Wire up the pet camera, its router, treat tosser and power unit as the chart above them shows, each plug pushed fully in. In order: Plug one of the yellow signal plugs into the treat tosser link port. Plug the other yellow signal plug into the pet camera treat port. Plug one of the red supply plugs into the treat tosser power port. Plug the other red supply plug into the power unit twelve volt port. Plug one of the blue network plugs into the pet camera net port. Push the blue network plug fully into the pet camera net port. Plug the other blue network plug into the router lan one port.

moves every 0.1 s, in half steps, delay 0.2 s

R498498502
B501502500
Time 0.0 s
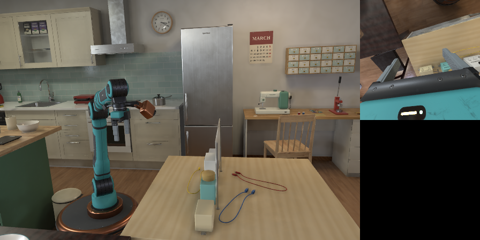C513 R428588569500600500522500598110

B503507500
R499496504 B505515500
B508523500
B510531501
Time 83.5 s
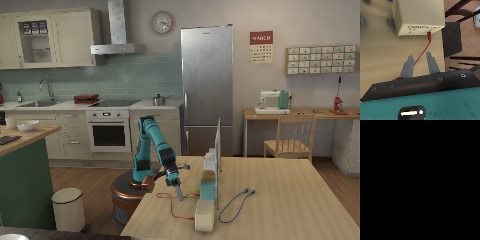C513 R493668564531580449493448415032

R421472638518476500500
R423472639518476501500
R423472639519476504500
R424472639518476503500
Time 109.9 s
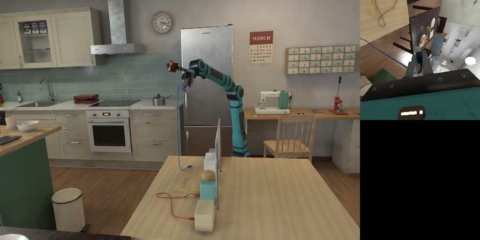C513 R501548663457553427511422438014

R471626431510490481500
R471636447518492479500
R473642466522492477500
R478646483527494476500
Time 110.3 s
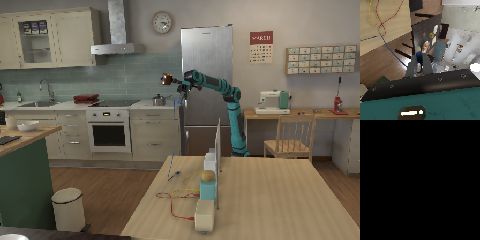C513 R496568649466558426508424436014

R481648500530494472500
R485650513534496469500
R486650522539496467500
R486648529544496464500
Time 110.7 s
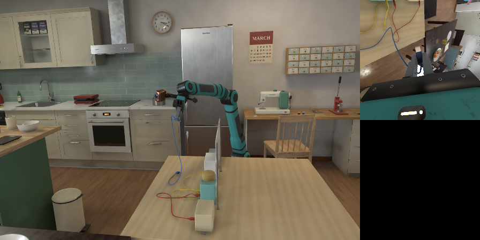C513 R492593645478573435500433426014

R487648532549496459500
R489648534556496452500
R491648535556496451500
R497646535554498453500
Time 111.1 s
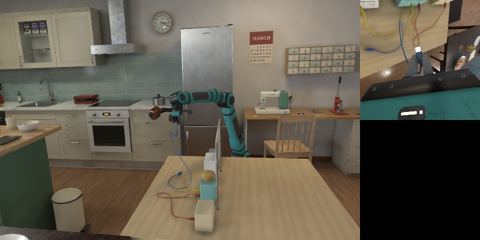C513 R489618650496589454490454412014

R507644542547498458500
R522640547539498464500
R539634554530498472500
R554624560522500478500
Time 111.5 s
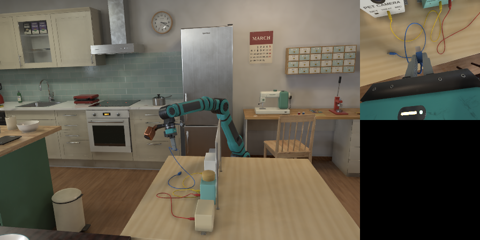C513 R488642656521596481483485403014

R574612567513500486500
R586602572
R596592573
R600584569
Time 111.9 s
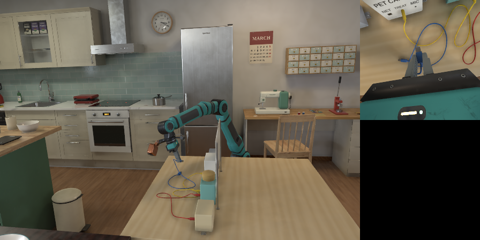C513 R497663665534594493482499402014

R598572556
R592558544
R581540523
R565524508
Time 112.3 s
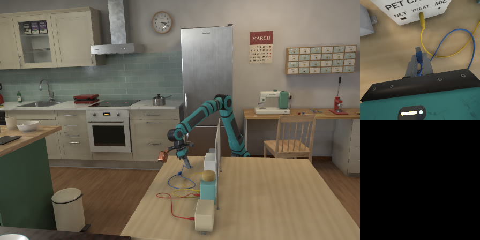C513 R513677676534594493482499402014

R543510498
R522504499
hold
hold
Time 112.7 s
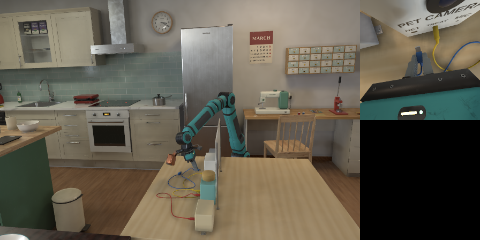C513 R523682677534594494482500402014

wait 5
R502496499
hold
hold
R514498496
R524498496
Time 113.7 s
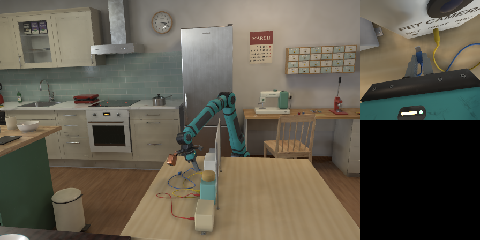C513 R523682677534594494482500402014

R534498493
R537496494500502500500
R531496495
R524496496499502498500
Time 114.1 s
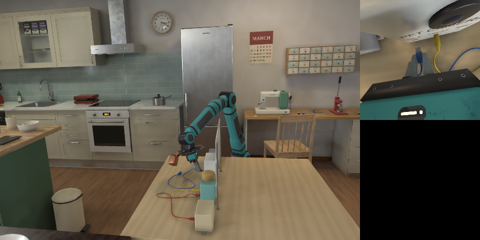C513 R528682676534594494482500402014

R519498498500500496500
R519500498
R521500497500498496500
R525498497
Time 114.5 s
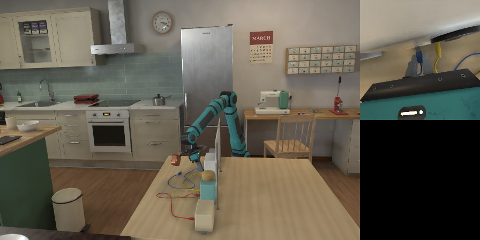C513 R530682676535593493481500402014

R530498497
R533498495
R531500496
R520500495498500496500
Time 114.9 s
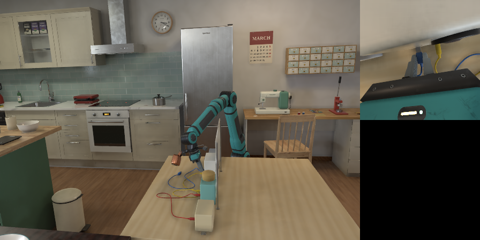C513 R532682676535593494482500402014

hold
hold
R505500497
R497500499499500498510
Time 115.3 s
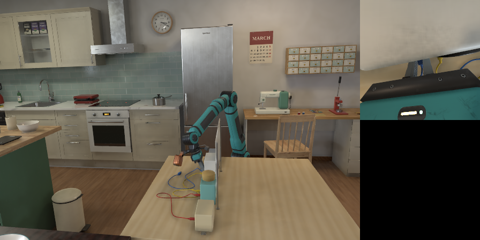C513 R534682675536593494482500402014

R496498500499500498507
R495498503
R493496503
R490496502
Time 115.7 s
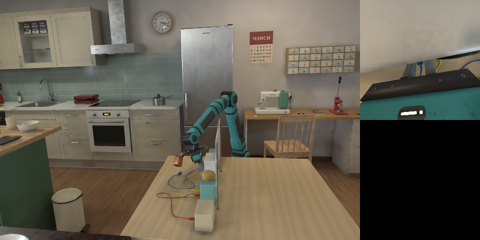C513 R534682675537593494482500402021

R490496502
hold
hold
hold
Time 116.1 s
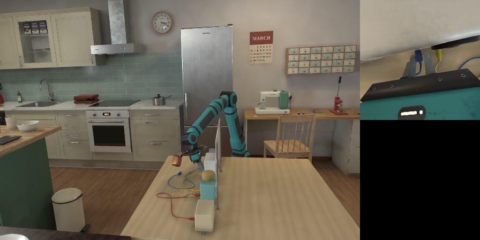C513 R532682675537593493482500402021

R503498501501500502479
hold
hold
hold
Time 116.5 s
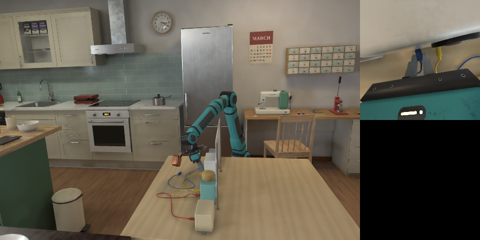C513 R532682676536593494482500402014

R502498499
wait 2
R505498497499502498500
R508498498498502496500
R512500497497502495500
R514498498
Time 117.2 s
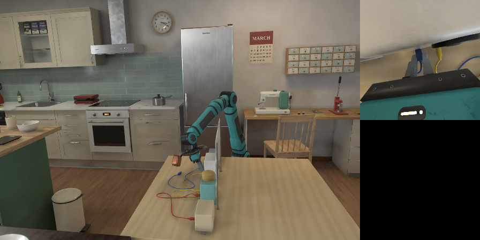C513 R532682676537593494482501402014

R514498498498502496500
hold
hold
R506498499500500500500
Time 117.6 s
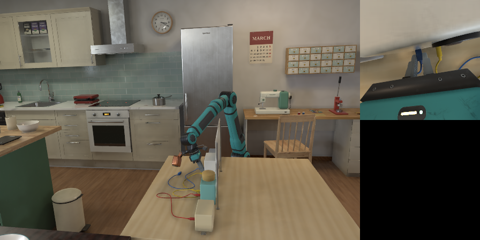C513 R532682676538592493481500402014

R502498499499500503500
hold
hold
R504498498
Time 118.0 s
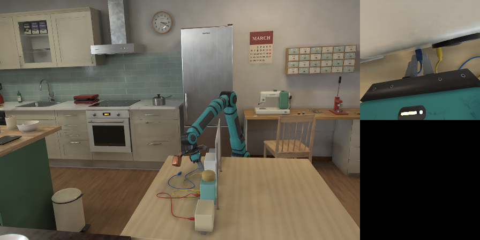C513 R532682676537593493481500402014

hold
hold
R503498501500500500500
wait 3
R503498501500500500516
hold
hold
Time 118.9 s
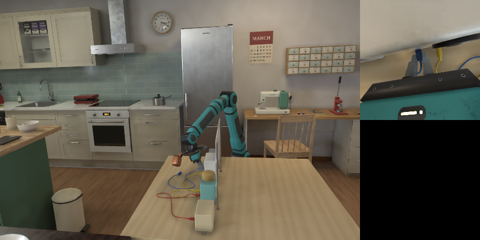C513 R532682676537593493482500402028

hold
R498490501
R489472501
R473452504498496501500
R447432510495480503497
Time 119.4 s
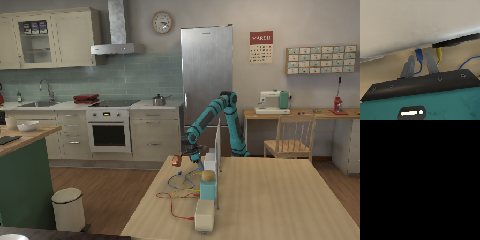C513 R531681676537593493482500402030

R418428515488458503500
R394440519479430503496
R379460519474410499493
R371480522470396496500
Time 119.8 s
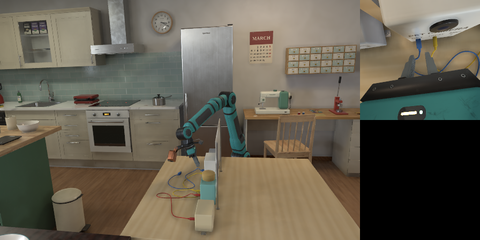C513 R520670677537593495501495400022

R370496521471392492500
R370510520472390488500
R381524521476396484500
R405542521480408483500
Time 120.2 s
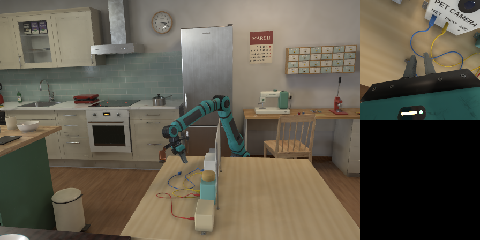C513 R499669681541591503556478420020

R438554521487430487500
R476556518491458492500
R503546513
R510528509
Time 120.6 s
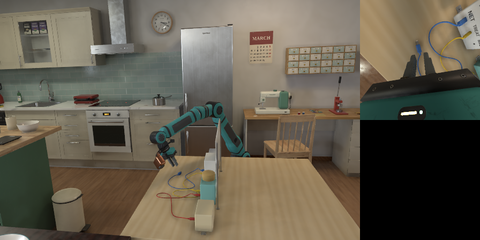C513 R486677684544589514582466454020

hold
R504502501
hold
hold
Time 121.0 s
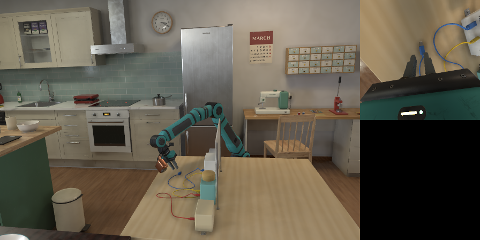C513 R487680685545588514583465456020

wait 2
R514510505
R526524511503502500500
R529536511
R523538508503504500500
R513530504
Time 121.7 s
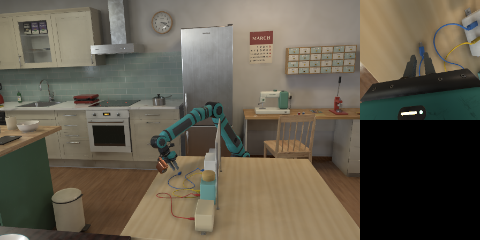C513 R489683685545588515583465456020

hold
R507506501
R510502498
R514502496
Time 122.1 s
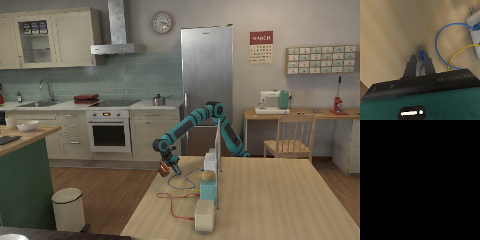C513 R491688686545588515582466454020

R515502495
R515504495
R514506496
R511506496
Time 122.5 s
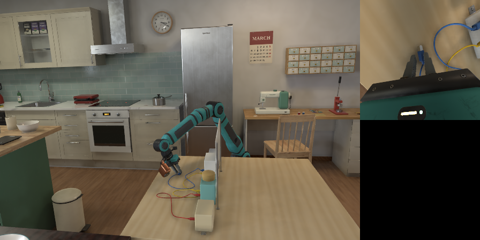C513 R493688685545588514582465454020

R510504498501498501492
R508500497
hold
hold
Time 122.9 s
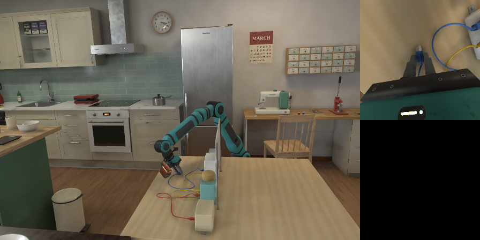C513 R494689685545588515582466454014

R506500500500500503500
R506502500508500518500
R507504498517500534500
R507508498525500547500
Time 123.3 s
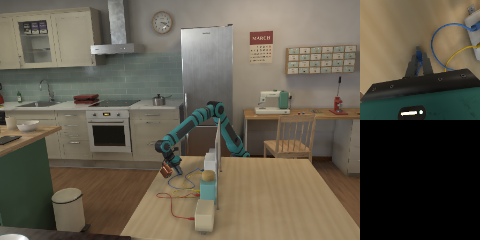C513 R494689684544588516583467455014

R506508497527500550500
R503508500520500537500
R503506500
hold
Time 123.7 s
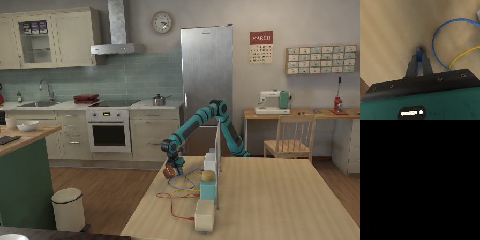C513 R495690684522594528587494452013

hold
hold
R501498501
hold
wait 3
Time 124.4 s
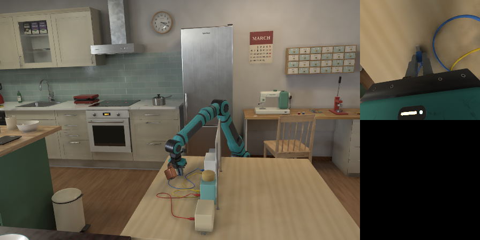C513 R495690684517594531588500452013

R503498500500500500509
R503496500
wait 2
R500490500
R497474494
R492458491495500491497
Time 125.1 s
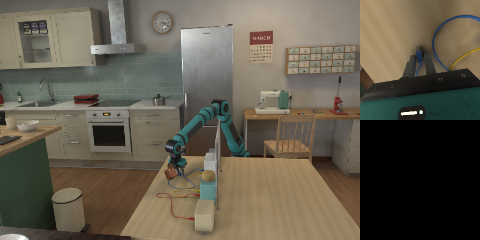C513 R495690684517594531588500452022

R483450497484500474497
R476452503475502458500
R474462511472502452500
R480472511477502459500
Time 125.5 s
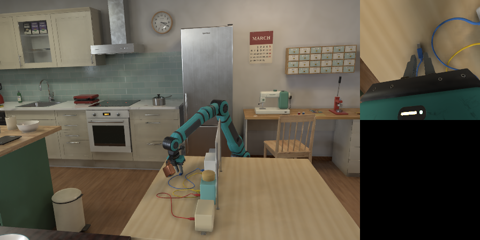C513 R493684683527593524587487452019

R490484507484502473500
hold
hold
hold
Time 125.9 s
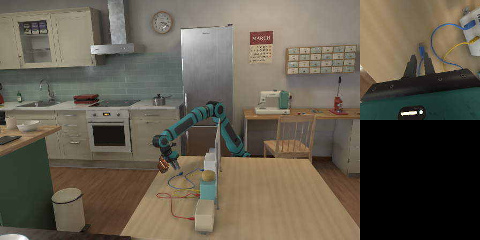C513 R490680684544589514582466454019

R501496501
hold
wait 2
R514512505500502500500
R525528508500504500500
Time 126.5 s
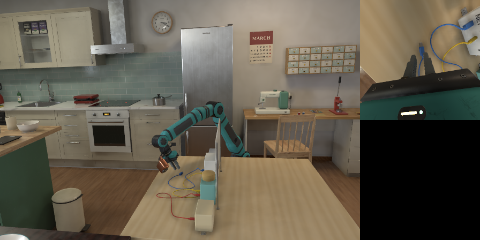C513 R490680684545588514582466454019

R527538508
R519538506500504500500
R510530503
R504518501
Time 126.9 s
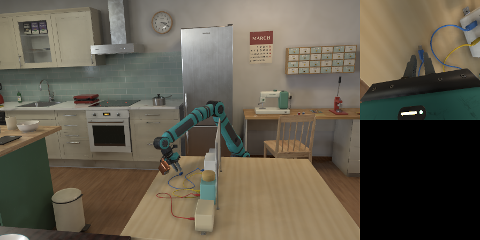C513 R493686685545588513581466452019

R506506499
R510502498
R512502495
R515504494
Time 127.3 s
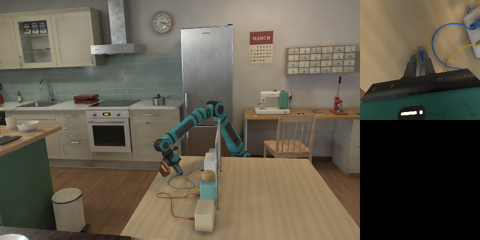C513 R494688685545588513580465452019

R515506494
R514508493502500501500
R512508495
R511506496502500501493
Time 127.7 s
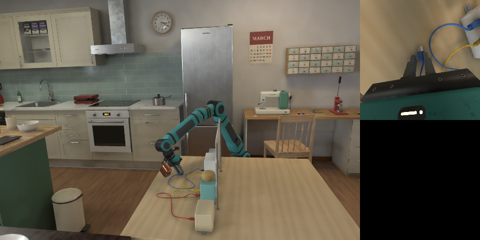C513 R496688684546588513580465452020

hold
hold
R506498499
hold
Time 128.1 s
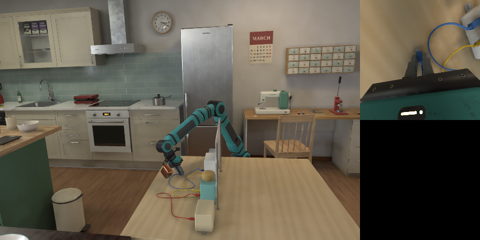C513 R497689683545588513581466451014

hold
hold
hold
R503500500509500518500
R504500498519500534500
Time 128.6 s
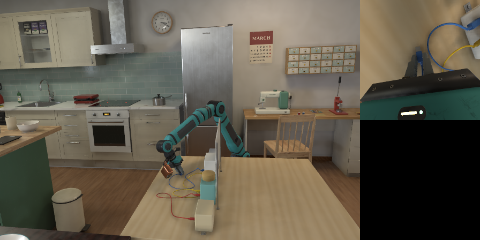C513 R497689683545588513581466451014

R507502498528500547500
R507502498529500549500
R504506498520500537500
R503508500
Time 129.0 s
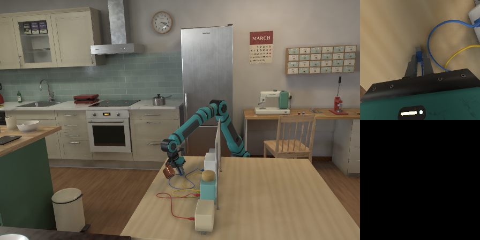C513 R498689683526593525585490448014

R503510500
R501510501
R501504501501500501500
R503500500501500501493
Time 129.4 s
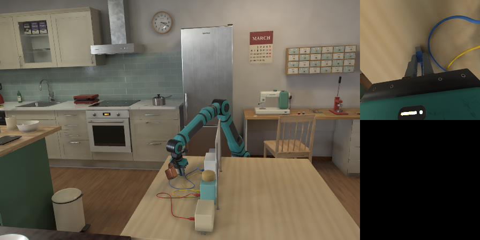C513 R498690683518594529586500448015

R503498500500500500493
R503498500500500500493
hold
hold
hold
